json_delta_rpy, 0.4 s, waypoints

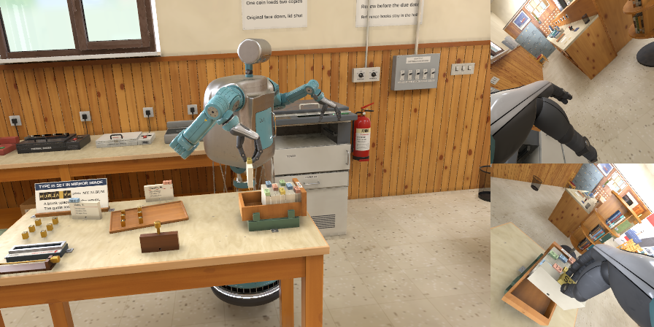R 288 -514 256, 0 0 -100, 87 50 0, 12, tips 16 32 124, 21 60 125, 4 60 125. L 346 472 219, 0 0 -100, -85 -52 0, 96, tips 15 12 123, 21 -106 124, 4 -106 125. Base. Camera 848 -1657 631, -43 85 -30, 90 44 -5

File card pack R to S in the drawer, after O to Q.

{"right": {"position": {"x": -0.7, "y": -1.6, "z": -0.2}, "rotation": {"roll": 0.1, "pitch": -0.2, "yaw": 0.0}, "grip": 0.00, "thumb": {"thumb_x": 1.6, "thumb_y": 19.2, "thumb_z": -7.4}, "index": {"index_x": -0.8, "index_y": -13.0, "index_z": -4.7}, "middle": {"middle_x": 0.2, "middle_y": -8.9, "middle_z": -3.9}}, "left": {"position": {"x": -0.6, "y": -1.4, "z": 0.9}, "rotation": {"roll": 0.2, "pitch": 0.1, "yaw": 0.0}}, "base": {"forward": 5.3, "left": 8.6, "turn_left": 1.9}}
